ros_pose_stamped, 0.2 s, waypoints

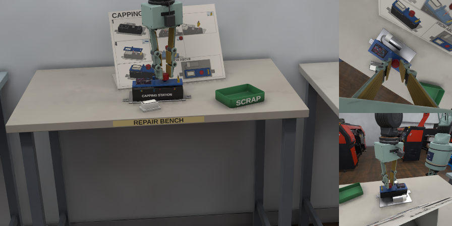R 778 503 103, 0 0 -100, 88 47 0, 28. Camera 725 -1383 702, 3 93 -37, 100 -5 -4
pose: {position: {x: 0.7775, y: 0.5032, z: 0.1032}, orientation: {x: -0.516, y: -0.857, z: -0.001, w: 0.001}}
gripper: {position: 0.0285}

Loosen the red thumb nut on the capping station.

pose: {position: {x: 0.7774, y: 0.5032, z: 0.1032}, orientation: {x: -0.359, y: -0.933, z: -0.001, w: 0.001}}
gripper: {position: 0.0000}
